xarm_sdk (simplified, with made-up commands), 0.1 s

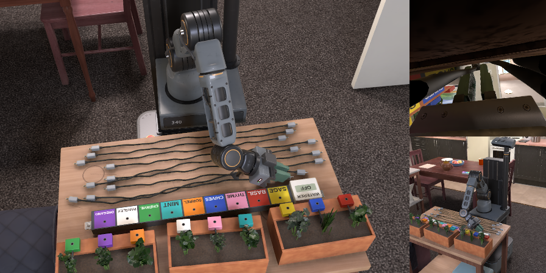R 509 235 791, 7 86 -50, -100 8 -1, 12. Base. Camera 1196 -68 1886, -61 7 -79, 11 99 0
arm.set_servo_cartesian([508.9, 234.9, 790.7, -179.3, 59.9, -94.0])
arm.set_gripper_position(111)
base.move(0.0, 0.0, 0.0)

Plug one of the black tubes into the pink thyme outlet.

arm.set_servo_cartesian([507.9, 225.8, 817.9, -175.6, 58.2, -88.8])
arm.set_gripper_position(0)
